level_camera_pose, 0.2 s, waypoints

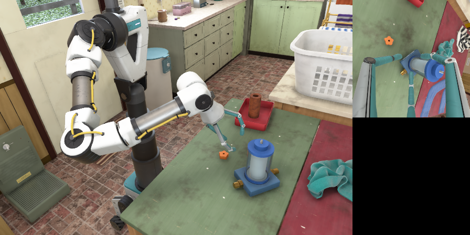R 165 602 729, 50 86 13, 68 -29 -67, 63, tips 0 -37 199, 33 19 199, -33 19 200. Camera 771, -4 56 83, 100 7 0
R541651432550586513568471433063t500500500i500500500m500500500

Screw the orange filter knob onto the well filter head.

R539658442531595510578481441056t500503500i497498500m504498500
